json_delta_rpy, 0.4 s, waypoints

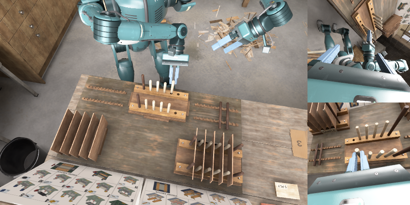R 430 31 149, 64 -28 -72, -40 -91 -1, 11. L 425 227 283, -18 -66 -73, 20 -75 63, 110. Base. Camera 841 -198 874, -42 14 -90, 32 95 0

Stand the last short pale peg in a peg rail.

{"right": {"position": {"x": -2.4, "y": 0.7, "z": -8.2}, "rotation": {"roll": -0.8, "pitch": -0.8, "yaw": 0.0}, "grip": 0.00}, "base": {"forward": 0.0, "left": 0.1, "turn_left": 0.0}}
